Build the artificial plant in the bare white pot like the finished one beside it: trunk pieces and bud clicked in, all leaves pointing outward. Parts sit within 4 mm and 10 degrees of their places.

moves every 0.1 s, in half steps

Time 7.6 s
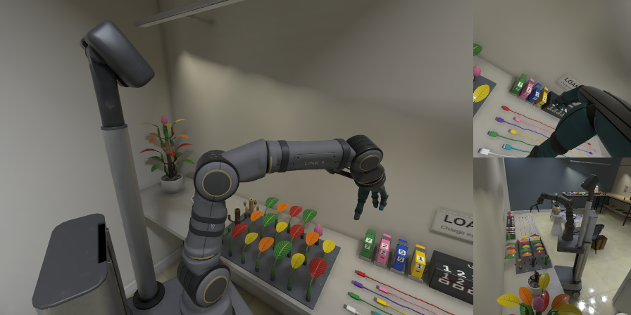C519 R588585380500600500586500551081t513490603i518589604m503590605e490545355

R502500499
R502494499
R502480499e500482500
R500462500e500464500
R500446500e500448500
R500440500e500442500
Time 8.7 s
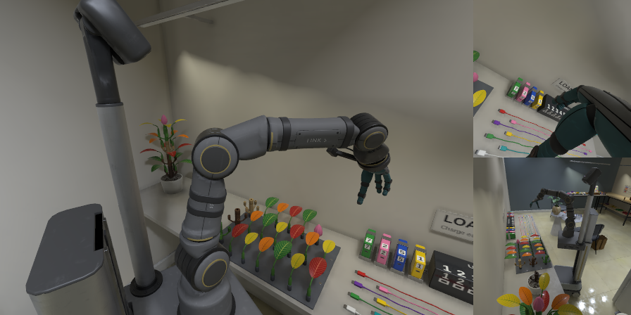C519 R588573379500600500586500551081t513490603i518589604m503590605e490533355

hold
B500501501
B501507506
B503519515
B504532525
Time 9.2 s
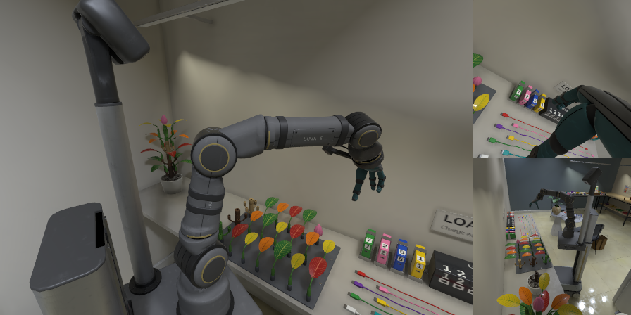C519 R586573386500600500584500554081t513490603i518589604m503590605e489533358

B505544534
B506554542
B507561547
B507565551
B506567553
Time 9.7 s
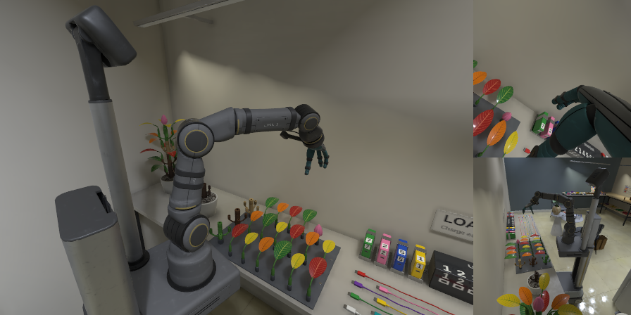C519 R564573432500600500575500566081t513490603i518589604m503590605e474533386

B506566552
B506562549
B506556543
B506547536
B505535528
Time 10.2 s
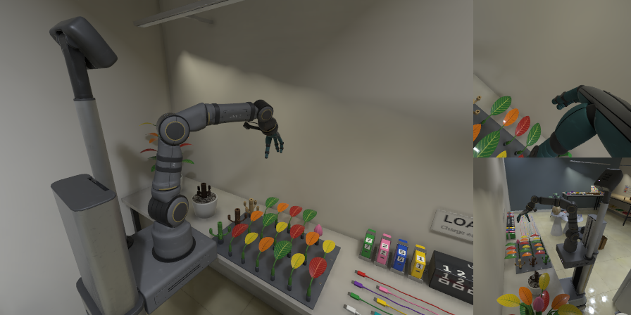C519 R535573472500600500563500577081t513490603i518589604m503590605e453533414

B503522519
B501510508
hold
hold
hold
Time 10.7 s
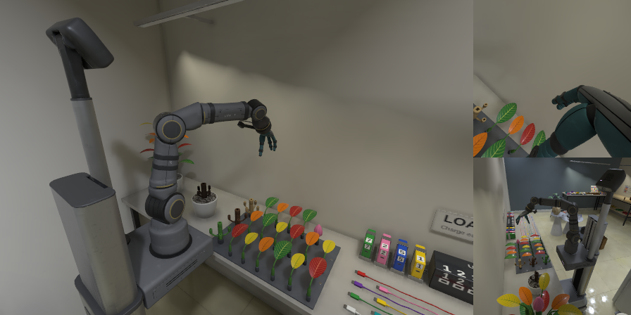C519 R532573477500600500562500579081t513490603i518589604m503590605e448533419

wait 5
Ri501500500m501500500
Ri502500500
Rm502500500
hold
hold
hold
hold
R498502494t500502501i500495501m500497500
R495508483500502500500t500508501i500489501m500492500
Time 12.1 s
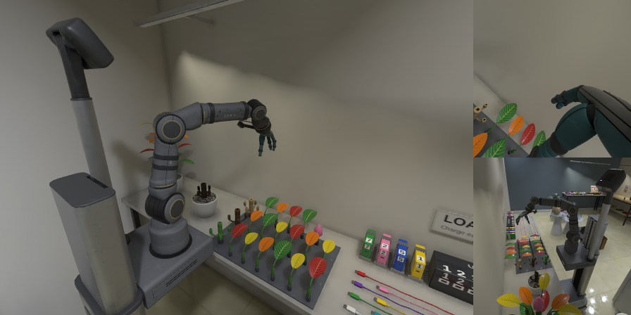C519 R531573477500600500562500579081t513490603i520588605m505589605e448533419

R485534456500510500500t500512501i500486501m500488500
R478562432500522500500t500512501i500488500m500488500
R473592408500540500500i500489500m500488500
R471610396500554500500t500505499i500489500m500488500
R474616393500566500500t500503498i500489500m500488500
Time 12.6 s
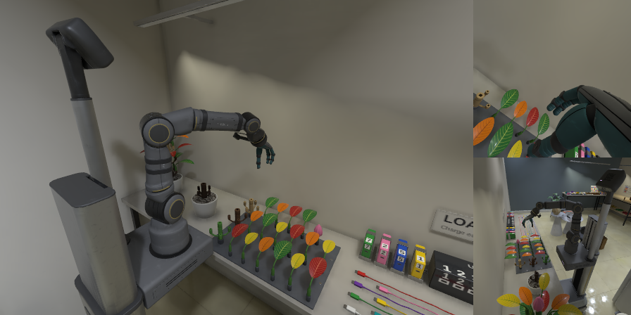C519 R528585464500600500575500567053t513504605i520568606m505571605e441532407

R477618394500574500500t500507499i500495500m500489500
R483616394500580500500t500510500i500496500m500495500
R490614397500584500500t500511500m500497500
R496614397498586501500t500511499i500492499m500494499
R503612397498586501500t500501500i500499500m500499500
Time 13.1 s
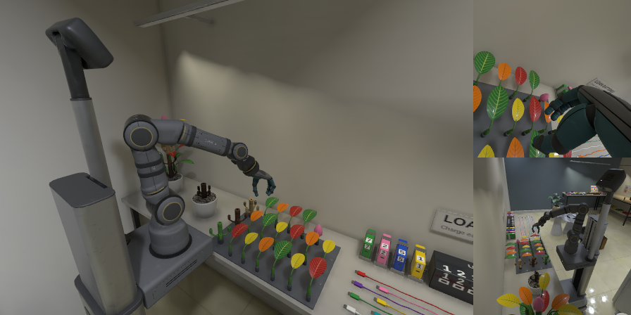C519 R525608443500600500598500519031t513516605i520560605m505561605e433533405

R512612398500586500500t500501500i500500499m500499500
R518610399500584500500i500503500m500502500
R524614399500580500500t500501500m500501500
R531616401500576500500
R536622404499568498500
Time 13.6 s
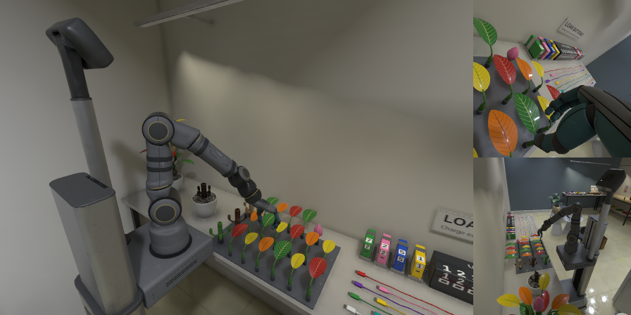C519 R528630422499600500593501464031t513517605i520560605m505560605e445532414

R539624413499558498500
R533620434499542498500
R524610455499526498500
R514590477499514498500
R507570489
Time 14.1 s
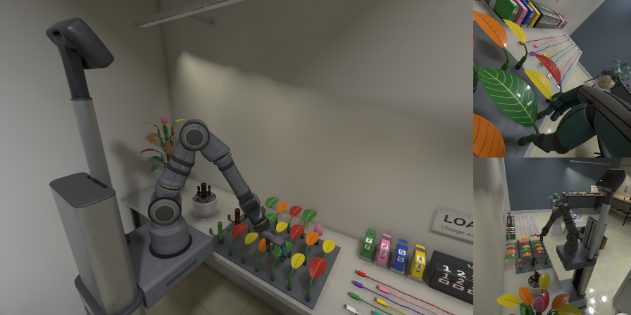C519 R534653410499600500580501440030t513517604i520561605m505560605e469540419

R503544497
hold
hold
hold
hold
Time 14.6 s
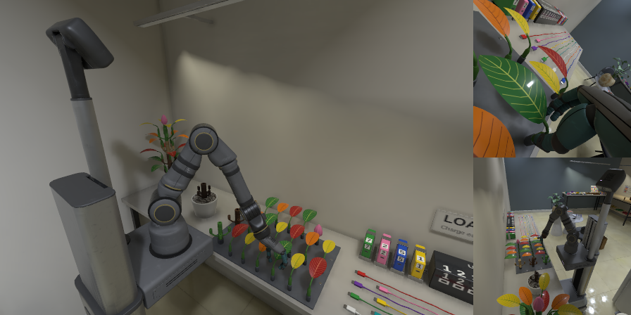C519 R534659409500600500579500439030t513517604i520561605m505560605e474543421

R501500502
hold
R495504497t500505500i500496500m500495500
R487512491
R484522488t500505500i500496500m500495500
R486528489t500505500i500496500m500495500
R492530494t500504500i500496500m500495500
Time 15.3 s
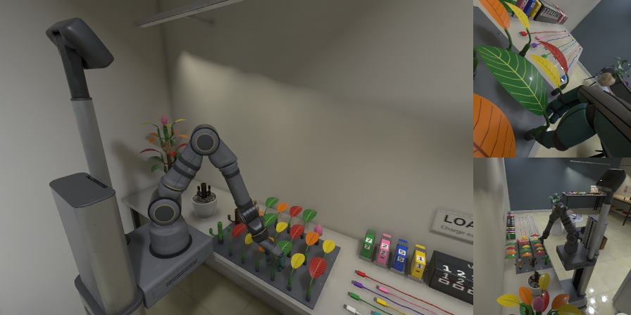C519 R532661408500600500579500439020t513523605i520556605m505555605e476544420

R497526497t500504500i500495500m500495500
R498518499t500504500i500495500m500495500
Rt500504500i500495500m500495500
R500504500t500504500i500495500m500495500
Rt500501500i500495500m500499500
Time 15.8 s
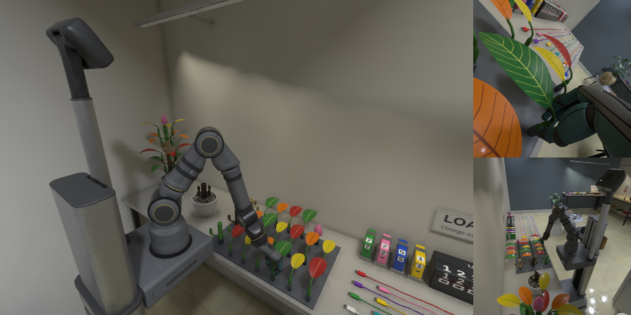C519 R531665408500600500579500439008t513528605i520549605m505548606e478546420

Rt499499500i500495500
Rt500502499i500498500m500498499
Rt500507498i500499499m500496499
hold
hold
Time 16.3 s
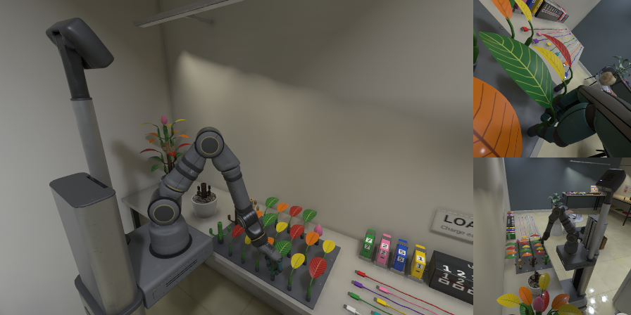C519 R531665408500600500579500439006t513529604i520547605m506547606e479546420

R501490502i499498499
R501478502
R501460502
R501442504500498500500
R505412515500492500500
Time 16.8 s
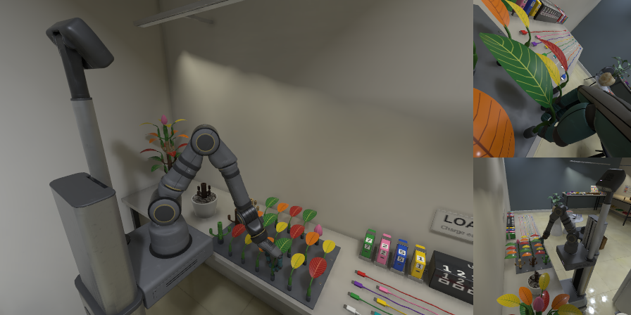C519 R531660408500600500579500439005t513529604i520547605m506547606e474543420

R508386535500484500500t500506498m499496498
R513372565500468500500
R515372592500454500500t500507498
R511382616501438502500i500497499m500496498
R505394630501428502500
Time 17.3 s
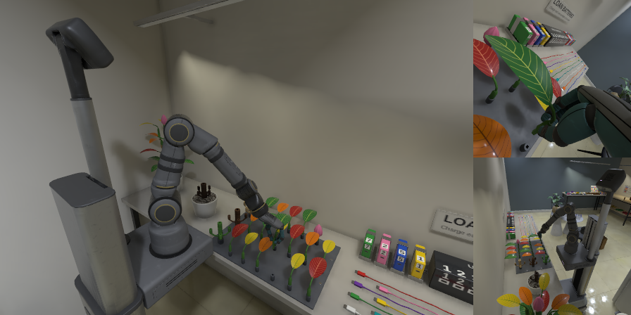C519 R533637420500600500590500457005t513529604i520547605m505547605e455534417

R495410637500420500500
R485422638500416500500i499497499
R475436633500416500500
R468446624500416500500
R461456616500418500500
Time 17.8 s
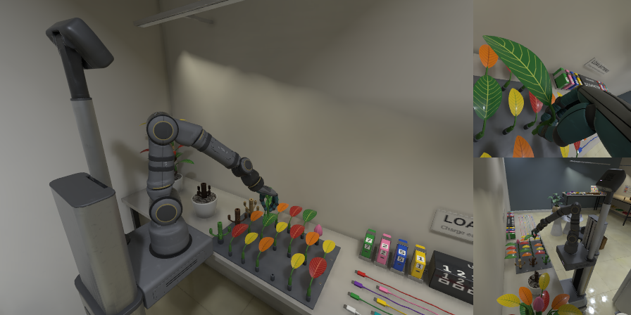C519 R530622446500600500599500511004t513529604i520546605m505546605e444532415

R454462612500418500500
R445466608500416500500
R434468609501414502500
R426470608502408501500
R417474608502406501500
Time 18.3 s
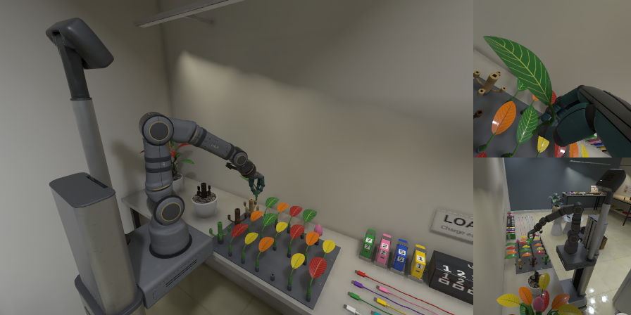C519 R518615467500600499578501563004t513529604i520546605m505546605e441532412

R408478605502404501500
R402480600500402500500
R395484596500402500500
R389488591500402500500
R384492589501404502500
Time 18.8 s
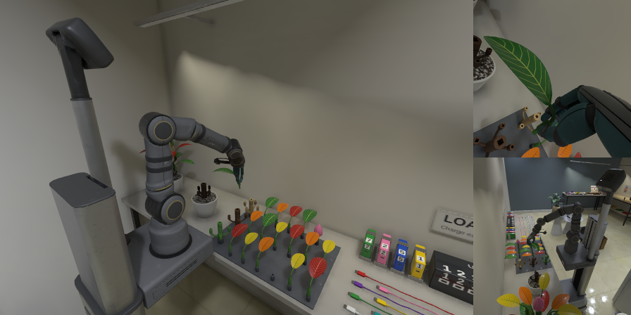C519 R499611487501600499524500597004t513529604i520546605m505546605e442532413

R381494585501406502500
R376498581501408502500
R369502579501410502500
R364508576501414502500
R359516573501418502500
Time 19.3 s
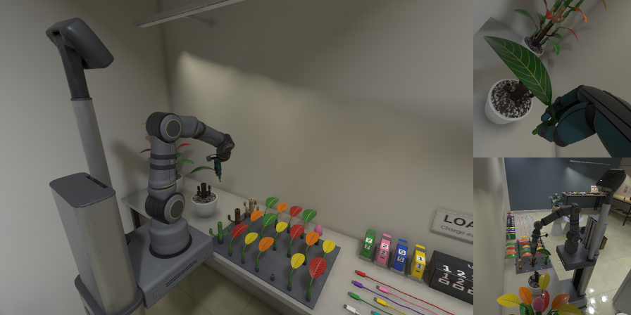C519 R474610503501600500463500593004t513530604i520546605m505546605e445533421

R360524569501424502500
R366534563501432502500
R386548551501444502500t500505499i499498499m500497499
R409558539501456502500
R441560526500470500500
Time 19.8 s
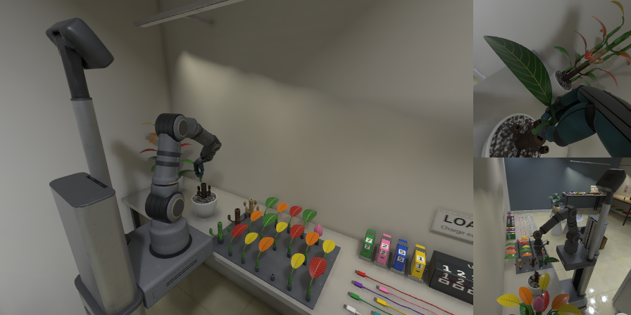C519 R449618514500600500426500567005t513529604i520547605m505547605e447536433

R467556514500482500500
R487538506
R496522501
hold
hold
